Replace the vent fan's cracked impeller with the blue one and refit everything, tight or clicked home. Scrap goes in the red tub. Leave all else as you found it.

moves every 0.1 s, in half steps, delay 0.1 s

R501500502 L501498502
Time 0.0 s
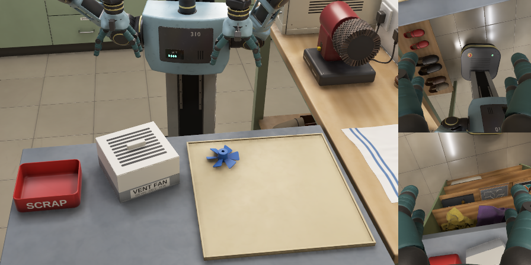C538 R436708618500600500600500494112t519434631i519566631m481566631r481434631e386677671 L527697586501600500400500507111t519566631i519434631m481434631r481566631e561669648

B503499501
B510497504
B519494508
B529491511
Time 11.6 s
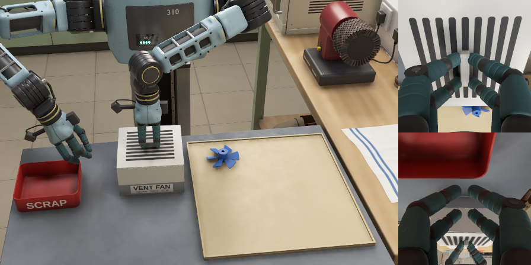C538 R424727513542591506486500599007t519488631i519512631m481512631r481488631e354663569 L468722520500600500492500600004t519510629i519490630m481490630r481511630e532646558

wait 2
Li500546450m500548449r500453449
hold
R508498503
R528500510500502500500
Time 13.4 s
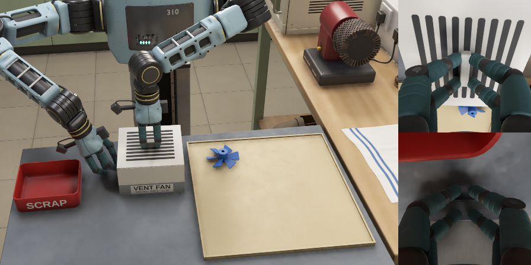C538 R440742517542591504491500600007t519488631i519512631m481512631r481488631e361665560 L468722520500600500487500599004t518511629i519491630m481489630r481510630e532646559

R512502504 L499494503500498511500
R512504504 L499490503498498512500
Rm500501501 L499486503499498513500
R510504503m500502502 L496482501
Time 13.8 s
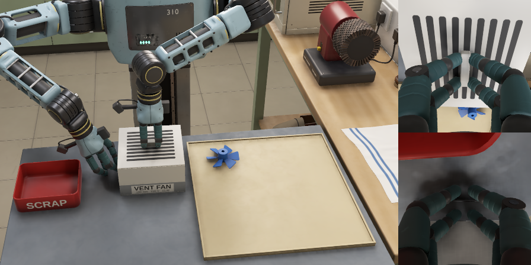C538 R440742517542591504491500600007t519488631i519512631m481511630r481488631e361665560 L469721520497600500487500599004t518511629i519491630m481490630r481510630e534646559

L494480502
L493484503
Rm500504503 L492484501
Rr500501501 L493486503
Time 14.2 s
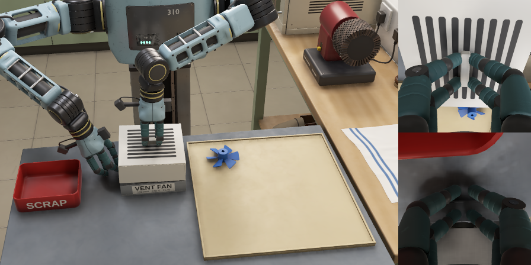C538 R441742517542591504491500600007t519488631i519512631m481510630r481488631e361666560 L469720519495600499486500599004t518511629i519490630m481490630r481510630e535645559

Rm500505503
Rm500506503r500501500
Rr500500499 L493492503
Rm500507502
R507498506m500507502 L493488503
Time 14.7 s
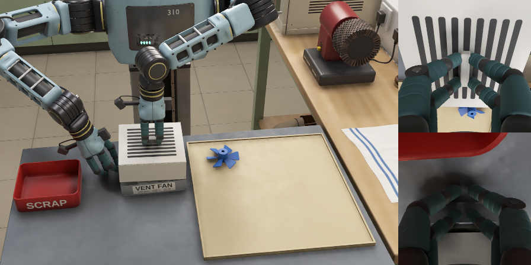C538 R441743517542591504491500600007t519488631i519512631m481510631r481488631e361666559 L469719519495600499486500599004t518511629i519490630m481490630r481510630e536645559

R495494504m500507502 L491460504
R484486502 L498430505
R484460502 L532424509
R493430503498496501500t500494500i500506500m500504499r500494500 L574438511t500464472i500547448e565470528
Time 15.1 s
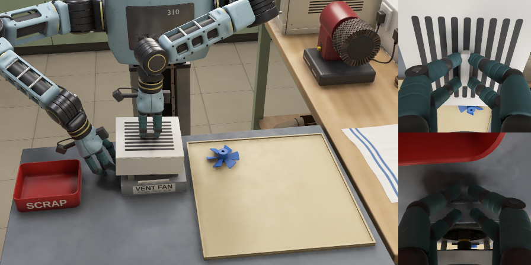C538 R439742517542591504491500600007t519488631i519512631m481516633r481488631e360666560 L468711520493600499486500599004t519511629i519490630m481490630r481510630e536643560

R514404507493478505500t500482500i500518500m500514498r500482500 L616464514500500500500
R530392511487456512500t500471500i500529500m500525498r500471500 L640482517
R543402515481432516500t500474500i500527500m500525499r500473500e537452470 L652494519501498497500
R551420518480414519500e556450456 L655498520
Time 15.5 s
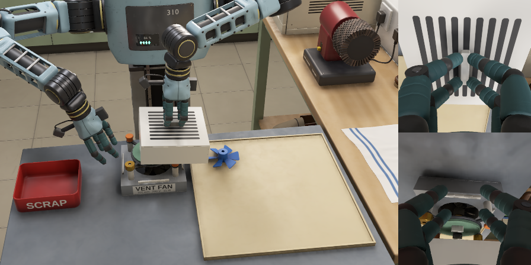C538 R441725518538592505475504597050t519466632i519532631m481533632r481468631e360662562 L488705522492600499486500599004t519511629i519490630m481490630r481510630e551639566

R557444518480404519500e570454448 L655500520502498495500
R561464518484400519500 L655500520
R566480519488400518500 L655500520e587518571
R568492518493400516500 L655500520502498495500
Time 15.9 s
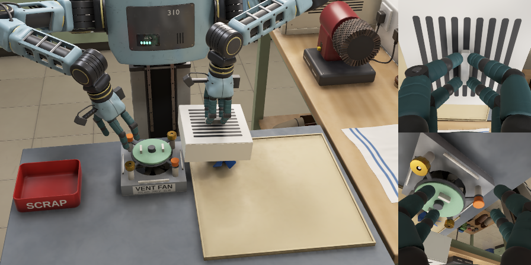C538 R450716521521597512426508567072t519456631i519544631m481545631r481456631e371654554 L514705525494600499485500599004t519511629i519490630m481490630r481510630e570641577

R571496517496400512500 L653498520
R574500513500402511500 L653500520
R567504512503418507500 L653502520500500496500e555536573
R555508508504440505500 L651512521500500494500e547540567
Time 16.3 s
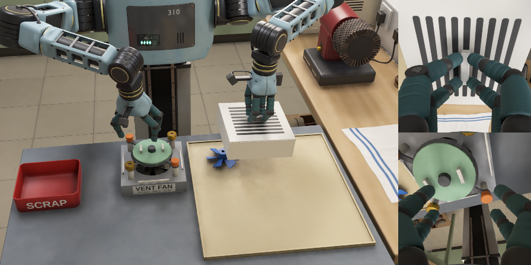C538 R463716523504598518401502512073t519456631i519545631m481545631r481456631e388652544 L541705528495600499484500599004t519511629i519490630m481490630r481510630e584646591

R533506506503466501500 L637538518e539550555
L614570516502498495500e533560539
L581594513502498495500
L547602509
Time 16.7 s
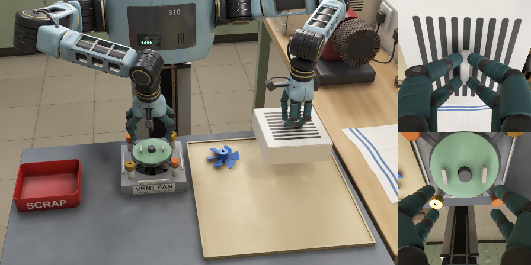C538 R469717524498598520400500491073t519456631i519545631m481545631r481455631e398653541 L564713530496600499483500599004t519511629i519490630m481490630r481510630e592655602

R496500501500500500500 L519590505
L506568504
L501538504
hold
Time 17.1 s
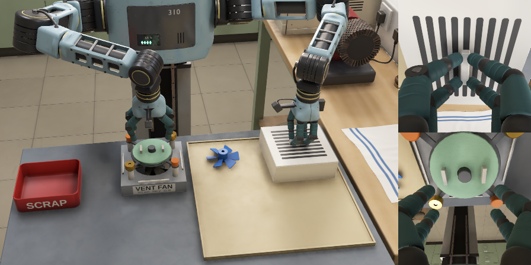C538 R468717524498598520400500491073t519456631i519545631m481545631r481455631e398653541 L569728531498600500483500599004t519511629i519490630m481490630r481510630e594661603

hold
L499502503
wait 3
R496500501
R496500500
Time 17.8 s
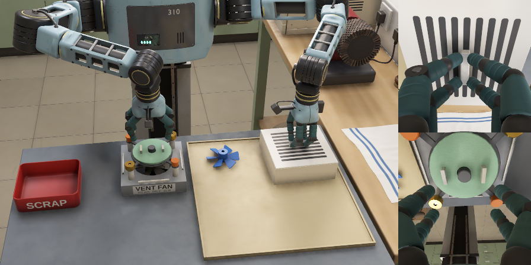C538 R468717524498598520400500491073t519456631i519545631m481545631r481455631e398653541 L568729531498600500483500599004t519511629i519490630m481490630r481510630e594661603

hold
hold
hold
R500518500500496500500 Lt500472482i500541465m500542465r500458465
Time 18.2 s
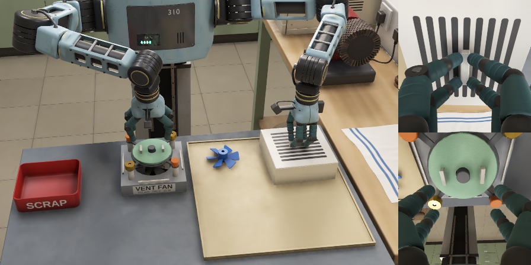C538 R468717524498598520400500491073t519456631i519545631m481545631r481455631e398653541 L568729531498600500483500599004t519511629i519490630m481490630r481510630e594661603

R501536497500492500500 L499500503t500489495i500517491m500517491r500483491
R501544497 L499486503t500501500i500499500m500499500r500501500
R500538500t500505500i500495500m500495500r500505500 L499470503t500503500i500497500m500497500r500503500
R499522503t500509500 L499454503t500505500i500496500m500496500r500505500
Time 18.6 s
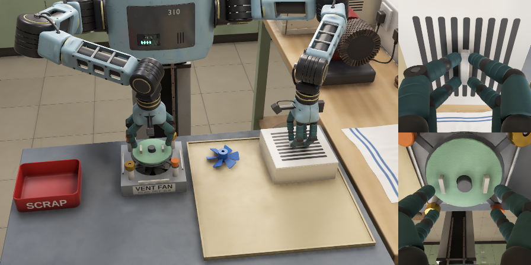C538 R468722523497598520401500488073t519456631i519544631m481545631r481456631e399655540 L569728531498600500483500599008t519512630i519488631m481487631r481512631e594661603

Rt500504500i500495500m500495500r500505500 L497450503t500508501i500492500m500492500r500508500
Rt500504500i500495500m500495500r500505500 L497464503t500506501r500508500
R496500501t500503500i500495500m500495500r500505500 Lr500505500
Rt500501500i500498500m500498500r500502500 L498494501
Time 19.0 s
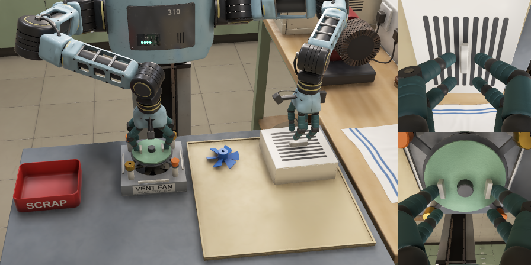C538 R468724524497598520401500488062t519462631i519540631m481539631r481462631e399657540 L569721531498600500483500599023t519520630i519481631m481480631r481520631e594660604

Rt500504500i500493500m500494500r500506500 L498498501
Rt500506499i500491499m500493499r500507499
R498498501t500507499i500490499m500492499r500508499
R499488503t500508499i500489499m500494499r500506499
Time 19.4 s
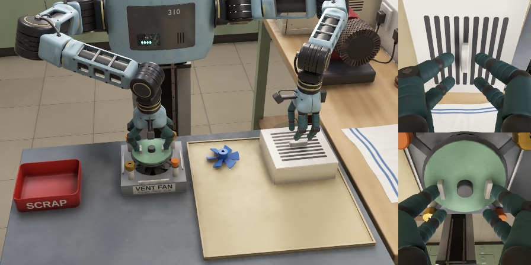C538 R468725523497598520401500488060t519463631i519539631m481533631r481468631e399657540 L569720531498600500483500599024t519520630i519479631m481479631r481521631e594660604

R499476503
R497462503t500507499i500490499m500499500
R496456501t500505500i500492500m500502501r500498501
R497466503t500504500i500493500m500503501r500497501
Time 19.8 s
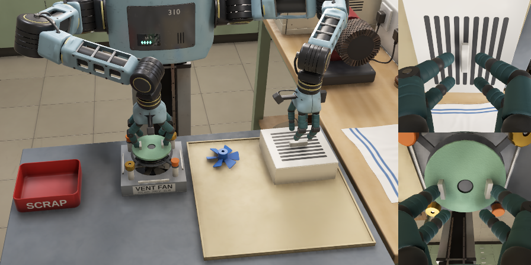C538 R468720524497598520401500488059t519463631i519539631m481529630r481472630e399655540 L569720531498600500483500599024t519520630i519479631m481479631r481521631e594660604

Ri500494500m500504501r500496501
Rt500503500i500495500r500496500
Rt500504500i500494500r500498500
Rt500506499i500490499m500497499r500503499
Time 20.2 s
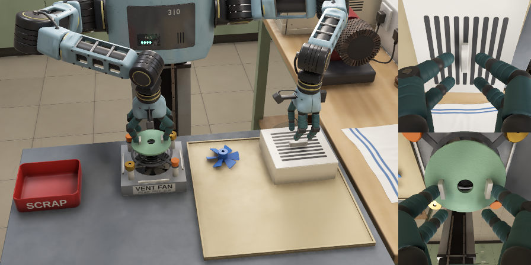C538 R468717524497598520401500488060t519463631i519539631m481532631r481468631e399654540 L569720531498600500483500599024t519520630i519479631m481479631r481521631e594660604

Rt500507499i500489499m500496499r500505499
Rt500508499i500488499m500495499r500505499
Rt500507500m500497500r500503500 L496498501
Rt500505500i500491500m500501501r500499501 L494498502
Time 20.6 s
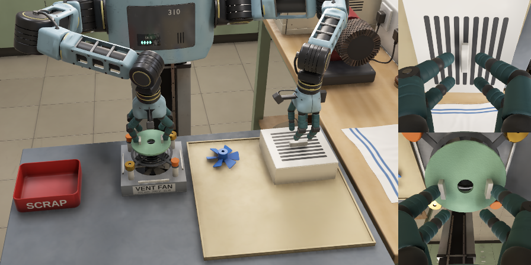C538 R468717524497598520401500488059t519464631i519539631m481529630r481472630e399654540 L569720531498600500483500599024t519520630i519479631m481479631r481521631e594660604

Rt500504500i500493500m500504501r500497501
Rr500496501 L494498502
Rt500503500i500494500m500504500 L496498501
Rr500497500
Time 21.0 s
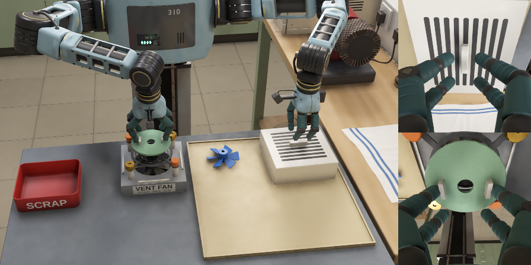C538 R468717524497598520401500488060t519463631i519540631m481531631r481470631e399654540 L568720531498600500483500599024t519520630i519479631m481479631r481521631e594660604

Rt500504500i500492500m500500499r500499500
R489496489498506501500t500507499i500488499m500495499r500504499 L487494499500496500500t500501500i500499500
R476490467496520501500t500508499m500494499r500505499 L465484495500484500500
R458486437493542503500r500505499e483488507 L431480489502462499500
R441490414490568506500t500506500i500489499m500499500r500501500 L391484481504432500500
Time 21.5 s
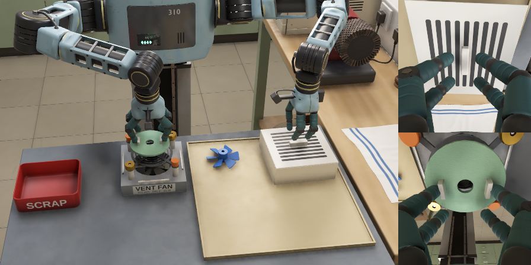C538 R467716522498598519400499492059t519463631i519539632m481529630r481471630e398654541 L566720530498600500480500598026t519521630i519479631m481479631r481521631e593659603

R433496398488590507500t500505500i500491499m500502501r500498501 L364492477505408502500
R433500393488604507500t500504500i500493499m500504501r500496501 L352498475505390502500
R437500392487612505500m500504500 L355498477505382502500
R438500395488614503500i500494499m500504500r500497500 L357498478505378502500e428464417
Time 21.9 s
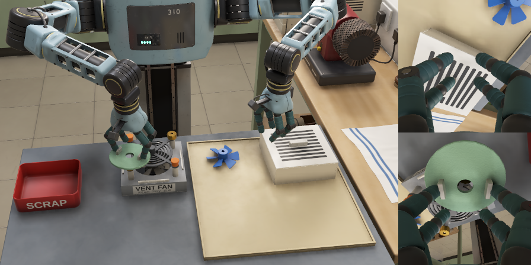C538 R457715505502599514408496539060t519463631i519539631m481529631r481471631e394652542 L546718526498600502436497577026t519521630i519478631m481479631r481521631e587654591

R438498395489614500500t500504500m500502500 L361496476507378501500e418464419
R437498396490614497500t500506499i500490499m500498499r500502499 L360496472507376501500e407468419
R433504393491614495500t500507499i500488499m500495499r500505499 L357496467507376501500e398474423
R431516392494614491500 L353498462506376500500
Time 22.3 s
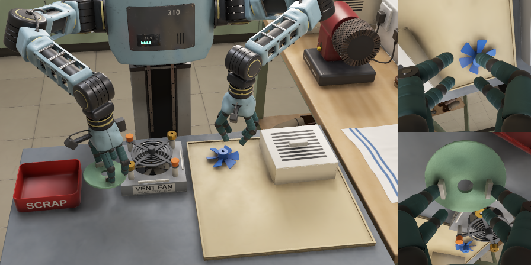C538 R447715486508600505454499589060t519463631i519539631m481532631r481469631e393654542 L521718522496600504401496514026t519521630i519478631m481479631r481521631e573648576

R432540396496612491500i500489499r500502500 L352498458508382499500
R438576411497610488500t500505500i500491500m500501501r500499501 L352498454506392500500
R451602431497596488500t500504500i500492500m500503501r500497501 L367502459506410500500
R466612458498574490500i500493500m500504501r500496501 L396510466502434499500
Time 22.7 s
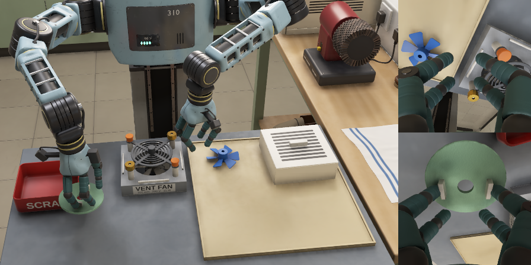C538 R435722467514599496521501598060t519464631i519539631m481528630r481472630e397660539 L496718514495600505417499445026t519521630i519478631m481479631r481521631e552645564

R483602479498548494500t500504500i500494500m500504500 L432512480500458500500
R496580495t500503500m500503500r500497500 L466510490
R503552503t500505500i500492500m500499500r500500499 L488504498499492503500
R504526505t500507499i500488499m500495500r500504499 L501500502
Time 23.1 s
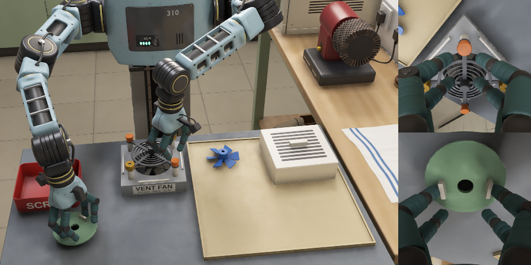C538 R430740460516598491553499585060t519463631i519539631m481532631r481468631e399670538 L481719510494600505438501422026t519521630i519478631m481479631r481521631e538647559

Rt500508499r500505499
Rm500496499
Rt500506500i500490499m500500499r500501500
Rt500504499i500492499m500502500r500498500
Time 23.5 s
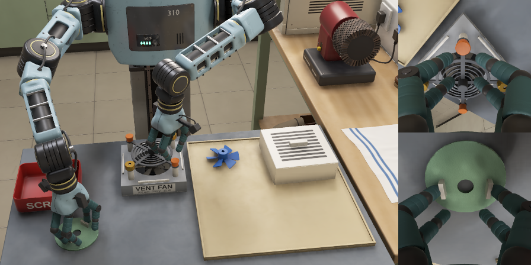C538 R430744461515598490554500584059t519464631i519539631m481528630r481472630e399672538 L480720509493600505438500421026t519521630i519478631m481479631r481521631e538648559

Rt500504500m500504501r500496501
Rt500504500i500494500m500504501
R502496506t500503500m500504501r500496501 L505500502
Rt500505500i500493500m500501500r500499500 L507500501
R502496506t500507499i500489499m500496499r500504499
Rt500508499i500488499m500495499r500505499
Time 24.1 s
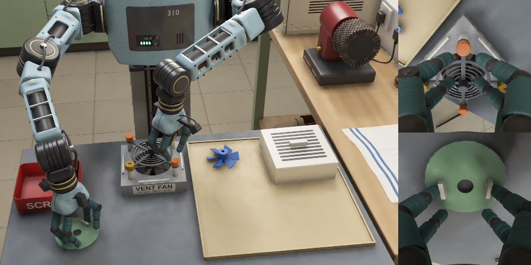C538 R431743461515598490554500584060t519463631i519539631m481532631r481468631e399672538 L481720509493600505438500421026t519521630i519478631m481479631r481521631e539648559

Rt500507499
Rt500505500i500490499m500499500r500501500
Rt500504499i500492499m500502500r500499500
Rt500502500i500496500m500501500r500499500 L501512504
R501498504499502498500t500500499i500501500 L502530506500502500500
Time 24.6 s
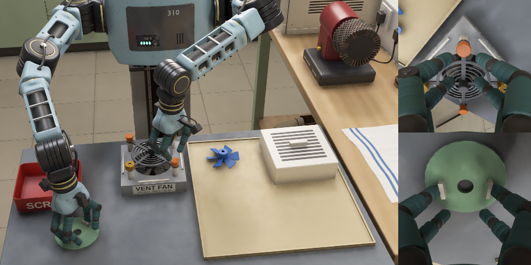C538 R431743461515598490554500584060t519463631i519539631m481529630r481472630e399672538 L481720509493600505438500421026t519521630i519478631m481479631r481521631e539648559

R501486504t500498500i500503500m500502500r500497500 L503542507
R501472504t500496500i500505500m500505500r500495500 L502540506t500499500i500502500m500502500r500499500
R501456504t500490501i500510500m500515501r500485501 L501528504t500497500i500505500m500504500r500496500
R502450506t500494500i500507500r500486501e504474499
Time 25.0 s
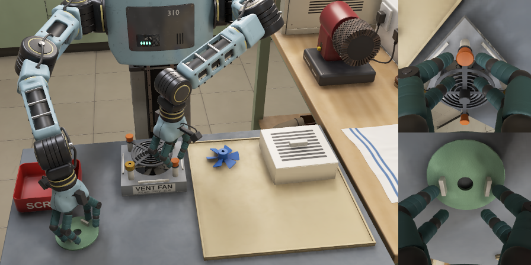C538 R431741461516598490555500584067t519460631i519543631m481532630r481468630e398671538 L481726510494600505438500422025t519521630i519479631m481480631r481521631e539650558

R502458506i500501500 Lt500497500i500504500m500504500r500496500
Ri500497500m500505500r500495500 Lt500497500i500504500m500504500r500496500
R500490504 Lt500497500i500504500m500504500
Lt500497500i500504500m500504500r500496500
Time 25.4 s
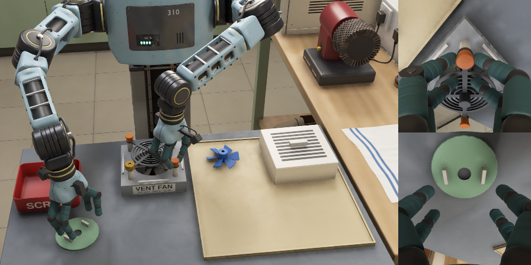C538 R431735461516598490554500584075t519455631i519546631m481544631r481456631e397666538 L481728510493600505438500422016t519517630i519484631m481484631r481516631e539651558

Lt500502500i500499500m500504500
Lm500504501r500496501
Lm500504500r500496500
Lm500505500r500496500
L501500504496500495500t500501501m500505500r500495500
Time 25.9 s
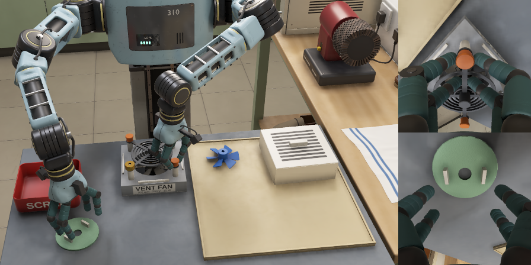C538 R431734461516598490554500584074t519455631i519545631m481545631r481456631e397666538 L481728510494600505438500422018t519518631i519483631m481489631r481511631e539651558

L501502504492500490500m500505500r500496500
L500504504487500484500t500501500r500496500
L499506503486500482500t500494498i500509497m500507497r500493497
L501508502488500486500t500487495i500519492m500517491r500483491
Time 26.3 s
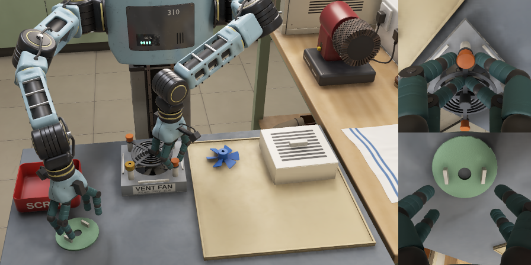C538 R431734461516598490554500584074t519455631i519545631m481545631r481456631e397666538 L482727510498600501438500422020t519519631i519483631m481494631r481508631e537649558

Lt500481492i500528486m500526483r500474484
R503500501 Lt500482492i500528485r500474484
Li500528485m500525484
Lt500485494
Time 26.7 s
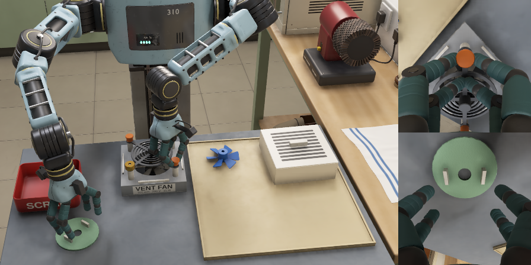C538 R431734461516598490555500584074t519455631i519545631m481545631r481456631e398666538 L481727510504600496438499422011t519514629i519487630m481496630r481506630e535647558

hold
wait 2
R502500499
hold
hold
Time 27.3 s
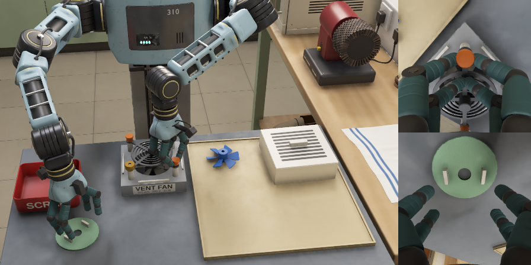C538 R431734461516598490555500584074t519455631i519545631m481545631r481456631e398666538 L481727510504600496438499422011t518514629i519487630m481496630r481506630e535647558

hold
L503504501502502499500
L503498501503502503500t500490496i500521490m500520489r500480489
L503488501504500505500t500493498i500516493m500516492r500484492e503498501
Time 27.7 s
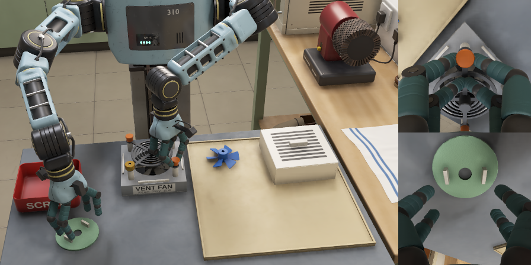C538 R431735461516598490554500584074t519455631i519545631m481545631r481456631e398667538 L481727510504600497437500422011t518514629i519487630m481496630r481506630e535647558

L504476500505500507500t500495499i500513495m500513494r500487494e505494502
L504464500508500510500t500496499i500511496m500511495r500489495
L503458501509500511500i500509497m500509496r500490496
L503470501t500498500i499505499m500505498r500495498
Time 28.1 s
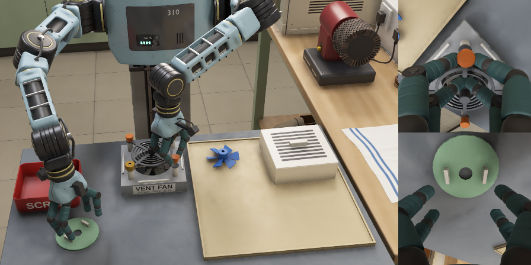C538 R431735460516598490555500584074t519455631i519545631m481545631r481456631e398666538 L481723510499600501437500422012t518516630i519487630m481495630r481506630e537646559

L503484501t500499500i499503499m500504499r500496499
hold
L501498504m500504498r500496498
Li499504498
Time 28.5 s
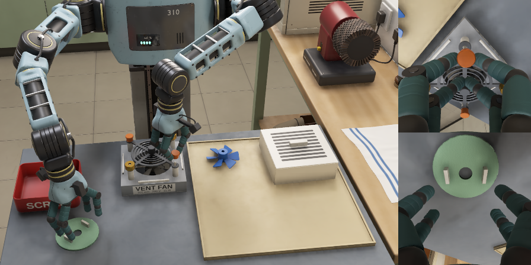C538 R431735460516598490554500584074t519455631i519545631m481545631r481456631e398666538 L482720510496600503437500422014t518517631i519486631m481494631r481507631e538646559

R502494506 L506498504
R503470507 L529500503499498498500
R505440513t500506500i500495500m500495500r500506500 L561502501497494497500
R515416537501500502500t500512500i500489500m500489500r500512500 L593508501495488493500
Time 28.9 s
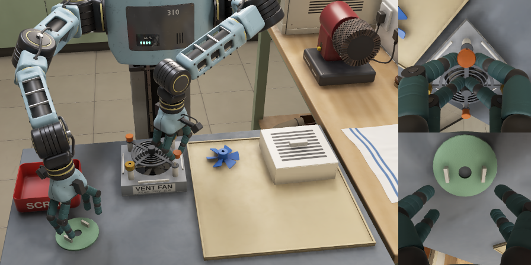C538 R431732461516598490554500584074t519455631i519545631m481545631r481456631e398666538 L484720510497600503438500422014t518517631i519487630m481494631r481507631e539646559

R527412567503502503500t500512500i500489500m500489500 L612520500492484490500i499503499
R538432599503504503500t500512500i500488500m500488500r500512500 L606550501491480489500
R544460620503504503500t500512500i500488500m500488500r500512500 L589580501491480489500
R549484631504504505500t500510500i500488500m500488500r500511500e454450536 L558596500492484490500
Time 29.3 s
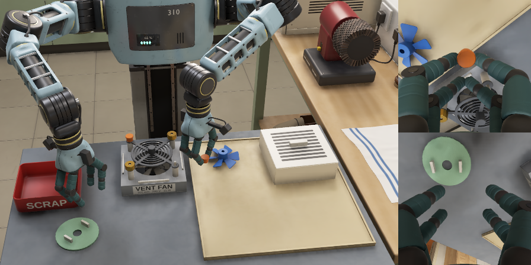C538 R436719472514598490556501583046t519470631i519532631m481532631r481469631e390655543 L502726509502600498446499416014t518517631i519486630m481494631r481507631e550644563

R550496635506504504500t500505500i500494500m500494500r500506500 L532594500495490493500e509548485
R550500635507506506500t500503500i500495500m500495500r500504500 L513576501497494497500e502546484
R551500637509506505500t500505499i500492498m500492498r500508498 L505556502t501497499i499504499m500505498r500494498e503544486
R553500636507506506500t500501500i500498499m500498499r500502499 L501530504i499505499m500506498e503528492
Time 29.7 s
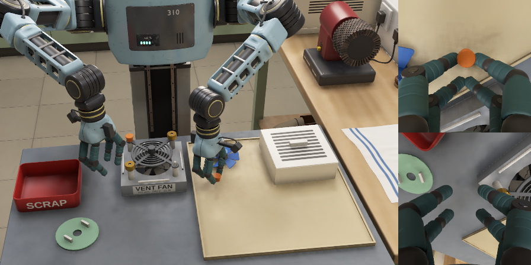C538 R444718495511599491558501581029t519478631i519523631m481523631r481477631e382647549 L508741509506600496451499413014t518517631i519486630m481494631r481507631e552651561

R551500637506506504500 Li499505499m500505498
R548500630506504504500i500501501m500502501r500498501 Li499504499r500495498
R545502618505504502500 Li499504498
R535506594505502502500 Li499504498
